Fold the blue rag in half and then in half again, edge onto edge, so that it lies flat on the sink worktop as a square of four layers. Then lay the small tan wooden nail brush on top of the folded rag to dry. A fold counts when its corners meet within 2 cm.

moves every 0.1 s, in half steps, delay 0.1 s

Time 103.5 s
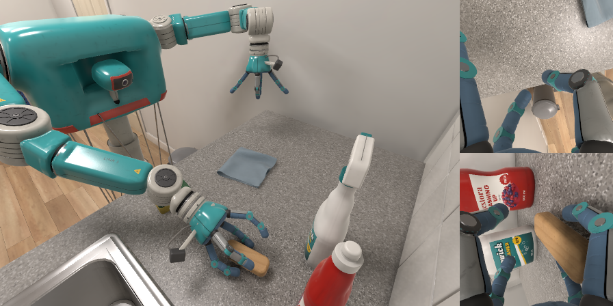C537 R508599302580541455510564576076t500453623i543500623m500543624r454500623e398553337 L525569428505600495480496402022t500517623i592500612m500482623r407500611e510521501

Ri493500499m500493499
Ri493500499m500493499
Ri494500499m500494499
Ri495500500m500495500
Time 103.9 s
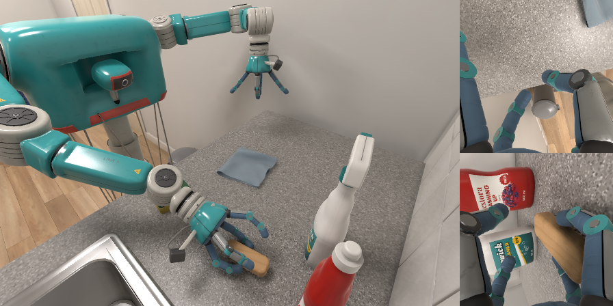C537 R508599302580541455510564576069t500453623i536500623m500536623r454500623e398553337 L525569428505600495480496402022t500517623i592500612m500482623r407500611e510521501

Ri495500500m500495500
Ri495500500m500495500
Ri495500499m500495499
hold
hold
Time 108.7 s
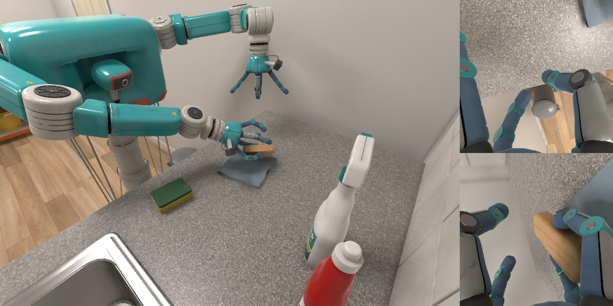C537 R522590381591541509464564568066t500453623i532500623m500533623r454500623e409547350 L525569428505600495480496402022t500517623i592500612m500482623r407500611e510521501

R496508500
R495508503
R495508503
R496508502
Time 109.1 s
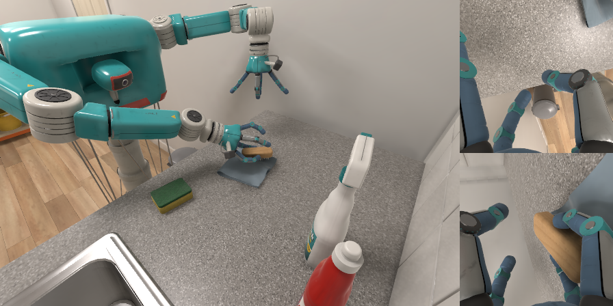C537 R521593381591541509464564568066t500453623i532500623m500533623r454500623e408549350 L525569428505600495480496402022t500517623i592500612m500482623r407500611e510521501

R496508500
R496508502
R498506501
R498506501
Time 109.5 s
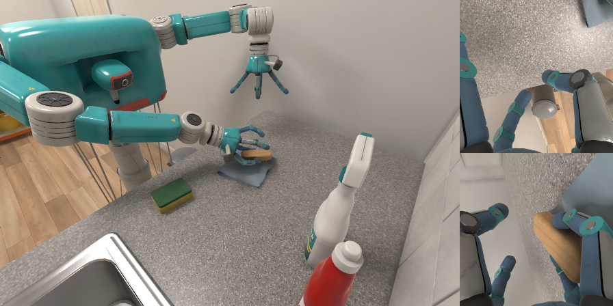C537 R520595381591541509464564568066t500453623i532500623m500533623r454500623e408551350 L525569428505600495480496402022t500517623i592500612m500482623r407500611e510521501

R498506501
R498504501
R498502501
R498502501
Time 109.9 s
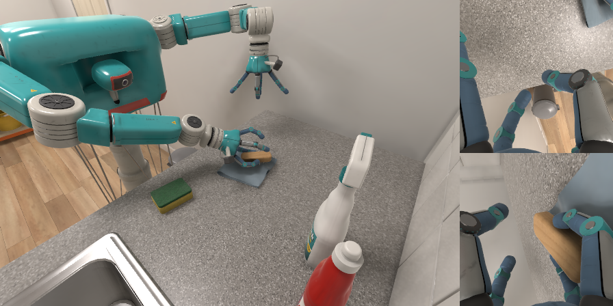C537 R520597381591541509464564568066t500453623i532500623m500533623r454500623e408553351 L525569428505600495480496402022t500517623i592500612m500482623r407500611e510521501

R498504501
R498502501
R498500501
R498500501
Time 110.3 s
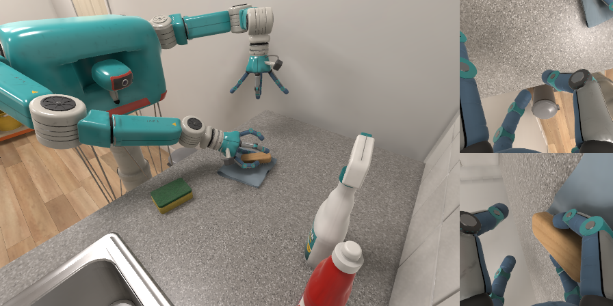C537 R520598381591541509464564568066t500453623i532500623m500533623r454500623e408554351 L525569428505600495480496402022t500517623i592500612m500482623r407500611e510521501

R498500501
hold
hold
Ri506500500m500506500
Ri506500501m500506501
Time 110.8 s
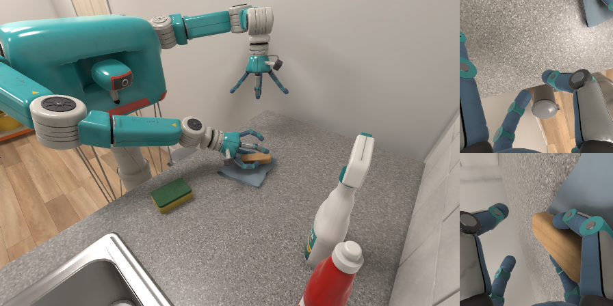C537 R520598381591541509464564568066t500453623i532500623m500533623r454500623e408554351 L525569428505600495480496402022t500517623i592500612m500482623r407500611e510521501

Ri507500501m500507501
Ri506500500m500506500
Ri505500500
Rm500504499
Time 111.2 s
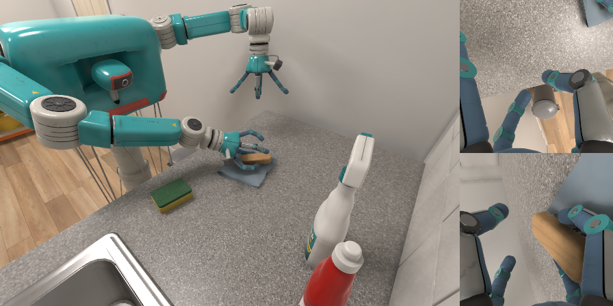C537 R520598381591541509464564568073t500453623i540500624m500540624r454500623e408554351 L525569428505600495480496402022t500517623i592500612m500482623r407500611e510521501

hold
hold
hold
R499488503
R498476501
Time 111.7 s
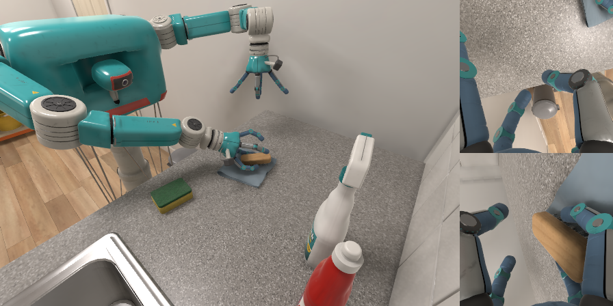C537 R520598381591541509464564568076t500453623i542500624m500543623r454500623e408554351 L525569428505600495480496402022t500517623i592500612m500482623r407500611e510521501

R497460499
R494448501
R488432502
R479422495499500503500
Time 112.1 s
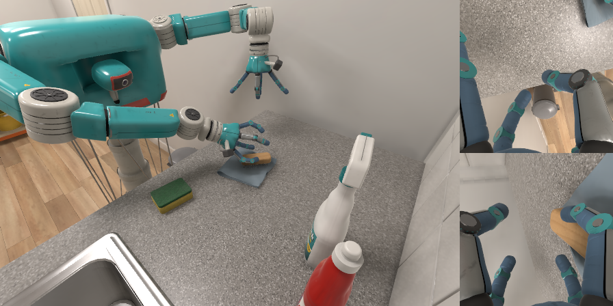C537 R519587381591541509464564568076t500453623i542500624m500543623r454500623e408545347 L525569428505600495480496402022t500517623i592500612m500482623r407500611e510521501

R464428478499502507500
R449446459501504515500
R442460444500504522500
R441470438499506525500
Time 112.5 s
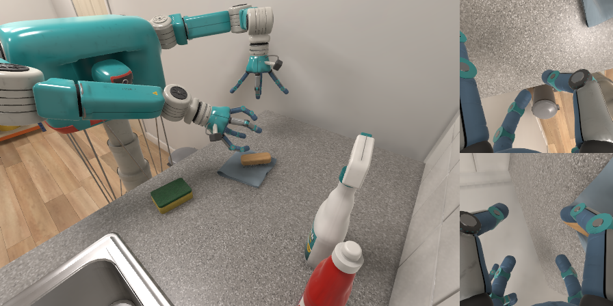C537 R511576375587548507461561569076t500453623i542500624m500543623r454500623e404533339 L525569428505600495480496402022t500517623i592500612m500482623r407500611e510521501

R444476435499506525500
R444480432500506527500
R444480430500508527500
R445482432500508527500
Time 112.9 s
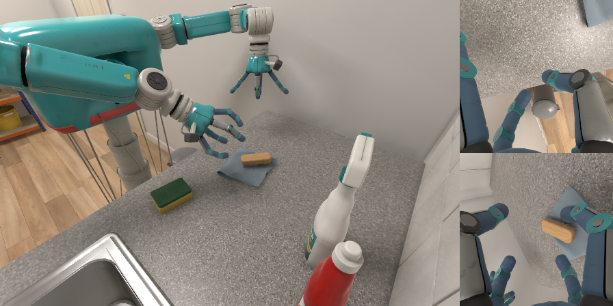C537 R497572358575566503452552571077t500453623i542500624m500543623r454500623e394510331 L525569428505600495480496402022t500517623i592500612m500482623r407500611e510521501

R448484439499508525500
R455486449498506522500
R466490461498504517500e480480492
R476492472500504513500
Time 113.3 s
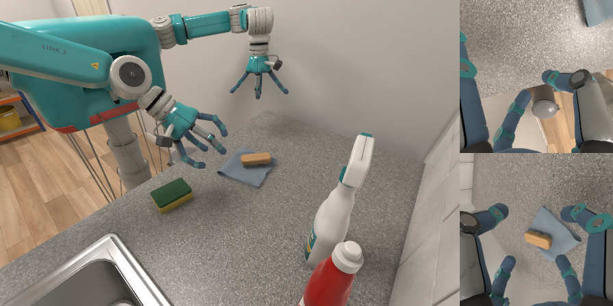C537 R488570347565576499448545573077t500453623i542500624m500543623r454500623e389504328 L525569428505600495480496402022t500517623i592500612m500482623r407500611e510521501

R487494484
hold
R498498501
hold
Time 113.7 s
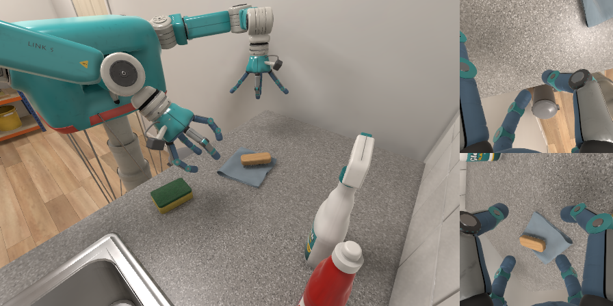C537 R486569344562579499447543573077t500453623i542500624m500543623r454500623e387502327 L525569428505600495480496402022t500517623i592500612m500482623r407500611e510521501

hold
hold
hold
hold
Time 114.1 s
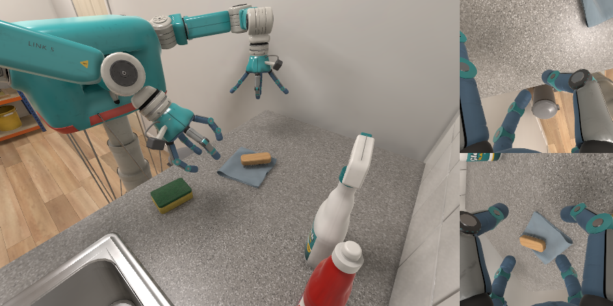C537 R486569344562579499447543573077t500453623i542500624m500543623r454500623e387502327 L525569428505600495480496402022t500517623i592500612m500482623r407500611e510521501

hold
hold
hold
hold
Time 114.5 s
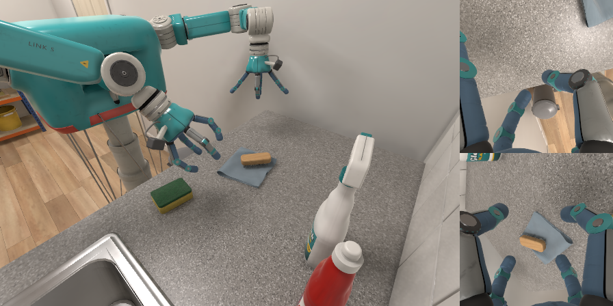C537 R486569344562579499447543573077t500453623i542500624m500543623r454500623e387502327 L525569428505600495480496402022t500517623i592500612m500482623r407500611e510521501

done
